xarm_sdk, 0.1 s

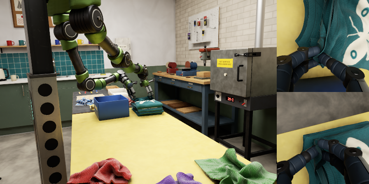R 686 159 905, 22 -36 -91, -41 -88 25, 0, tips 0 -14 143, 12 0 145, -12 0 145. L 558 208 902, 20 -40 -89, -14 -92 38, 0, tips 0 0 144, 12 -14 146, -12 -13 146. Base. Camera -231 -1195 1227, 50 85 -17, 86 -51 -4
right.set_servo_cartesian([686.3, 159.2, 905.1, 164.9, -19.6, -19.8])
right.set_gripper_position(0)
right.move_thumb(0.0, -14.1, 143.0)
right.move_index(11.5, -0.2, 145.1)
right.move_middle(-11.5, 0.1, 145.0)
left.set_servo_cartesian([558.2, 207.7, 901.7, 157.2, -14.1, -3.0])
left.set_gripper_position(0)
left.move_thumb(0.0, 0.1, 143.6)
left.move_index(11.5, -13.6, 145.7)
left.move_middle(-11.5, -13.4, 146.0)
base.move(0.0, 0.0, 0.0)

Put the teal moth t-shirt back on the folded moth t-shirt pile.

right.set_servo_cartesian([687.2, 161.2, 905.6, 165.5, -19.8, -20.0])
right.move_thumb(0.0, -19.1, 143.0)
right.move_index(11.5, 11.9, 145.1)
right.move_middle(-11.5, 12.6, 145.0)
left.set_servo_cartesian([558.5, 211.2, 902.2, 157.2, -14.2, -3.0])
left.move_thumb(0.0, 12.1, 143.1)
left.move_index(11.5, -19.1, 144.7)
left.move_middle(-11.5, -18.9, 145.0)
base.move(0.0, -0.1, 0.0)
